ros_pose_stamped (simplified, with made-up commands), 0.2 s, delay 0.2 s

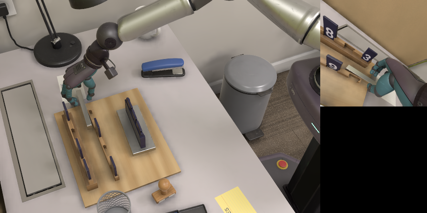R 687 -296 55, 0 0 -100, 100 7 0, 28, tips 15 25 124, 24 68 125, 6 68 125, -10 40 66, -21 39 59. Base. Camera 674 536 1006, -17 -60 -78, -96 27 1
pose: {position: {x: 0.6872, y: -0.2963, z: 0.0546}, orientation: {x: 0.682, y: 0.732, z: 0.000, w: 0.000}}
gripper: {position: 0.0283}
thumb: {thumb_x: 0.0152, thumb_y: 0.0249, thumb_z: 0.1241}
index: {index_x: 0.0239, index_y: 0.0683, index_z: 0.1254}
middle: {middle_x: 0.0062, middle_y: 0.0681, middle_z: 0.1253}
ring: {ring_x: -0.0099, ring_y: 0.0399, ring_z: 0.0658}
little: {little_x: -0.0210, little_y: 0.0390, little_z: 0.0592}
base: {forward: 0.0000, left: 0.0000, turn_left: 0.000}

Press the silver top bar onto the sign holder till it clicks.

pose: {position: {x: 0.6854, y: -0.2859, z: 0.0364}, orientation: {x: 0.681, y: 0.732, z: 0.000, w: 0.000}}
gripper: {position: 0.0200}
thumb: {thumb_x: 0.0152, thumb_y: 0.0289, thumb_z: 0.1241}
index: {index_x: 0.0239, index_y: 0.0633, index_z: 0.1254}
middle: {middle_x: 0.0062, middle_y: 0.0631, middle_z: 0.1253}
ring: {ring_x: -0.0100, ring_y: 0.0399, ring_z: 0.0656}
little: {little_x: -0.0214, little_y: 0.0389, little_z: 0.0589}
base: {forward: -0.0001, left: 0.0000, turn_left: 0.000}
